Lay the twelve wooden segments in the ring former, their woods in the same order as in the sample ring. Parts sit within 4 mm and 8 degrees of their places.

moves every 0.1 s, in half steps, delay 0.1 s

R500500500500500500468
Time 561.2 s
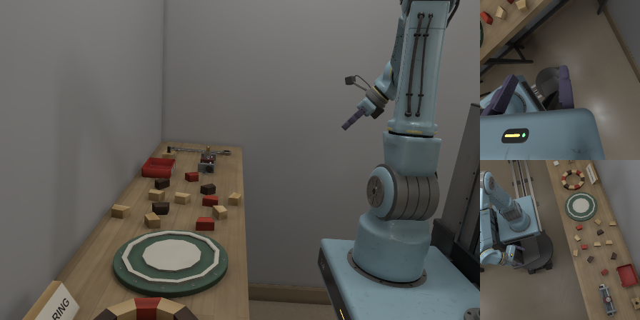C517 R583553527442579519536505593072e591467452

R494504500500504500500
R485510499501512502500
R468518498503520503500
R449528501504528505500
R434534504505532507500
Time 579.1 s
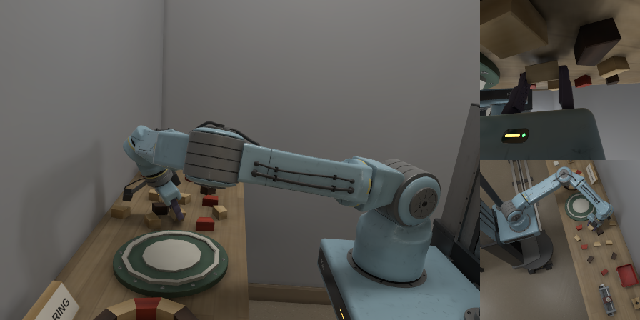C517 R465613483536591521452499588046e493549407

hold
hold
hold
hold
hold
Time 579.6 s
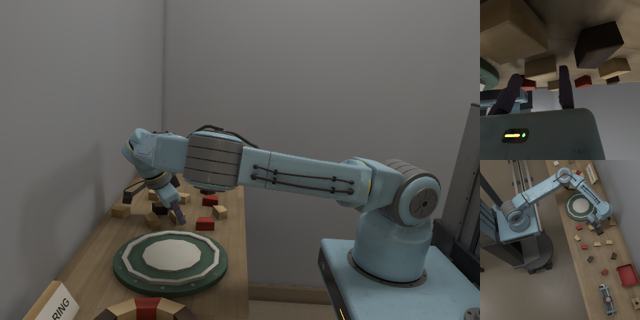C517 R465614483537590522452499588063e493551407

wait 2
R500490500
R499474503
R499456503499500503500
R500438500497504503500e508462504
R503444497496510508477
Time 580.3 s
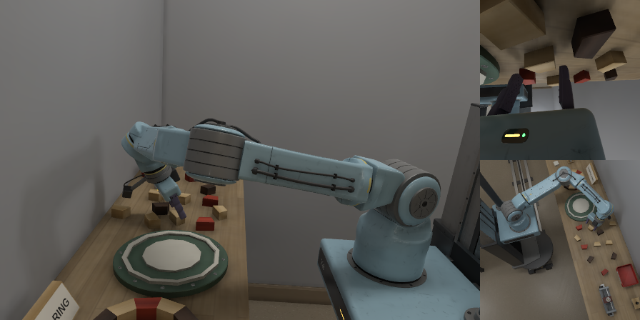C517 R464609483536591522452499588063e493546408

R502470495494518513500
R504490494493524517500
R504498494492526520500
R504500492493526522500
R504502494493524523500
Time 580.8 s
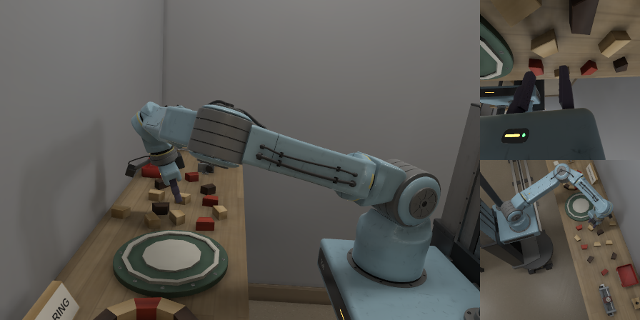C517 R465601482527596511468499595040e495539408

R502502493494524525500
R502502493496526525500
R502502495496526525500
R502502495498526524500
R503500497500524525500
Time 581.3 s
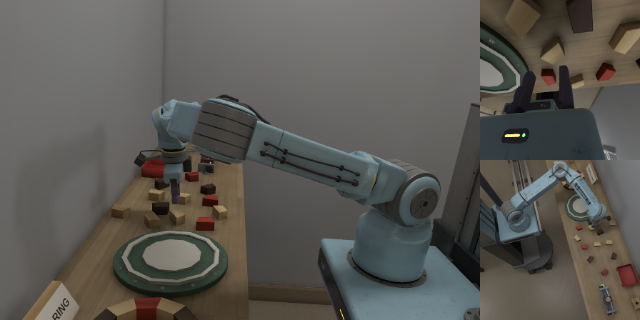C517 R466601480506600502492499600040e496537406

R502500495500524525500
R502500495502524523500
R503502497503526520500e504518473
R505502496503526520500
R506500498505524520500
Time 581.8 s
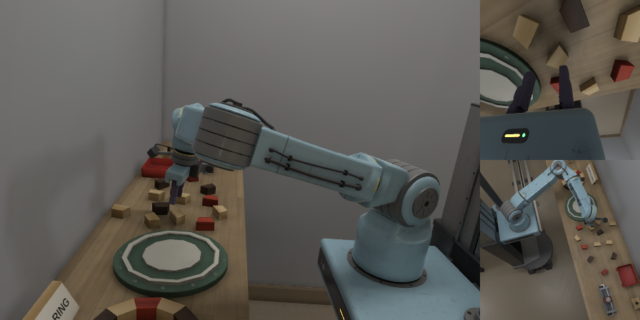C517 R467601479484599504516498599040e498538400

R504500499504524518500
R504500499505526515500
R506500498505526515500
R505500496506524513500e505536471
R506502498506524513500
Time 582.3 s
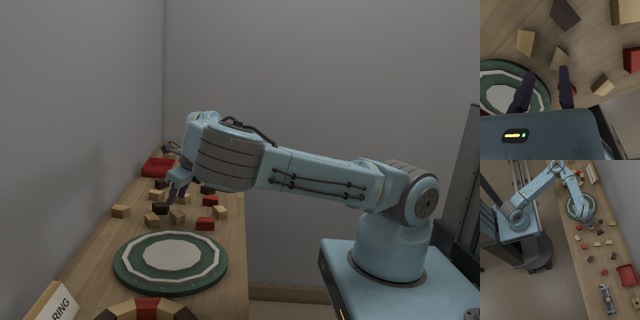C517 R468601479470594514540499592040e499545392

R506502498506524511500
R508500497508526510500
R506500500508526510500
R506500498508526510500
R508500499510524509500
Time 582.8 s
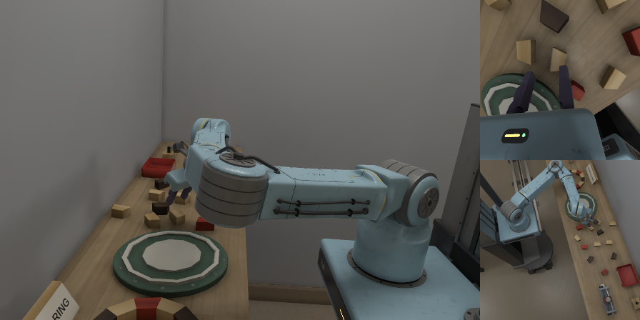C517 R470601478465590528561499579040e501555384

R508500497510524509500e513556470
R508502499510526509500
R506506500511526509500
R504508501513524508500
R504514501511518507500
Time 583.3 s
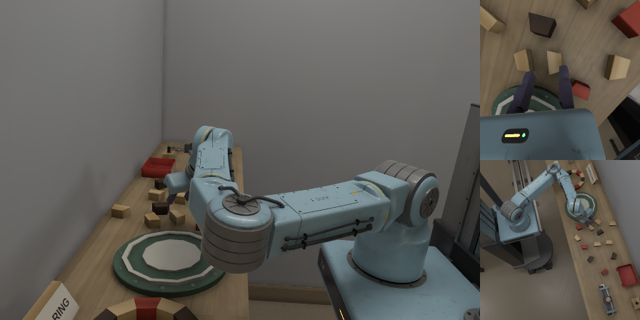C517 R472601478466583544578499562040e505570376

R504516501506512504500
R503516501503506503500
R500514500503502501500
R500510500
R500506500
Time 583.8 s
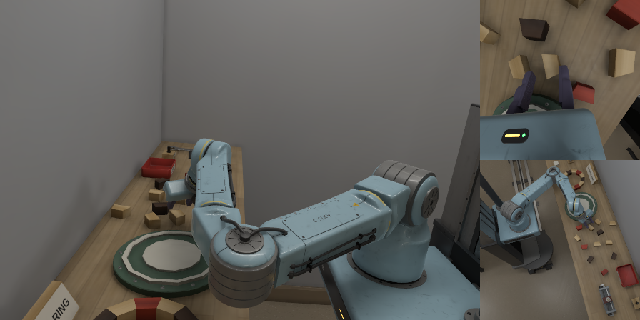C517 R473605478468579553584499554040e508581374

R500504500
R500502500
hold
hold
R497508503
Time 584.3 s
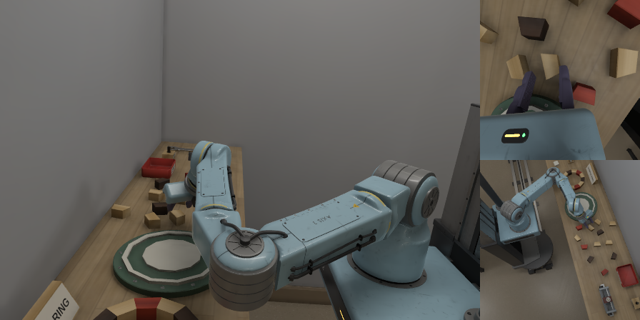C517 R473606478468579553584499554040e508582374

R494516506
R491524510502498499500
R491528511
R491526510e498528513
R492520507e498522513
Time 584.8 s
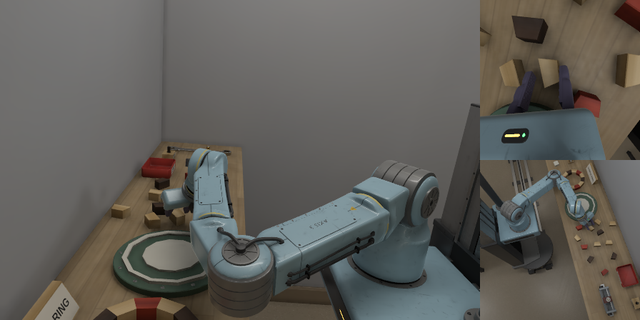C517 R471611481468578553584498554040e507586376

R495514504e500514506
R498508501e501506502
Re501504502
hold
hold
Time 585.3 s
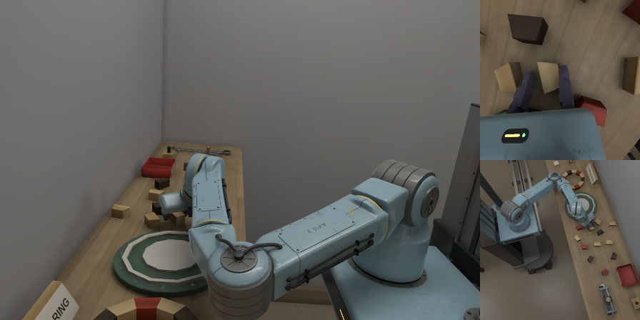C517 R470614481467578553584498554040e507590377

R500500500500500500478
hold
hold
hold
hold
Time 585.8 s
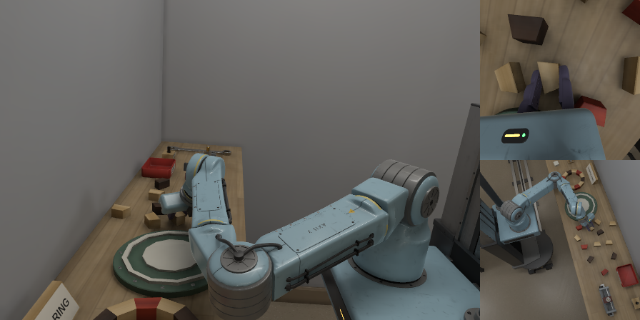C517 R470614481467578553584498554027e507590377

hold
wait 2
R500488500
R500470500
R501446496500496500500
R501428489500490500500
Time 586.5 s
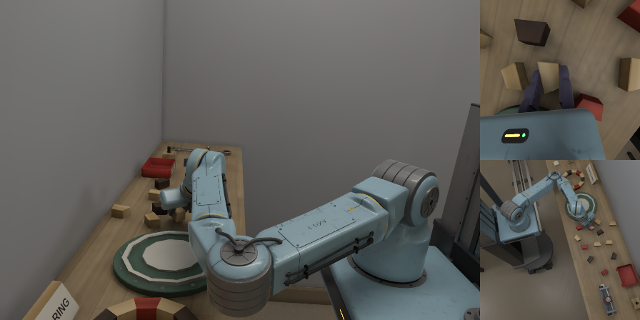C517 R470610481467578553584498555027e507587377

R502430474501480502500e504434480
R501446461503470501500e512450475
R503470453505466502500
R504488450505466507500
R503498448505466509500
